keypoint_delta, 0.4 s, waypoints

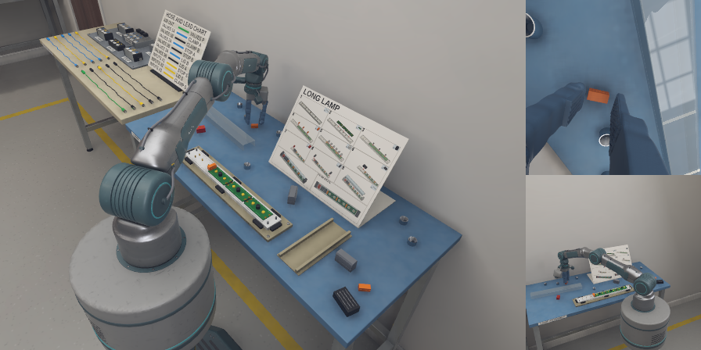R -46 817 1338, -10 99 -2, -99 -10 -4, 38. Base. Camera 853, 1 64 77, 100 -1 0

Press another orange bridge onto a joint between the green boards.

R501514501498501502498500500 B500500500
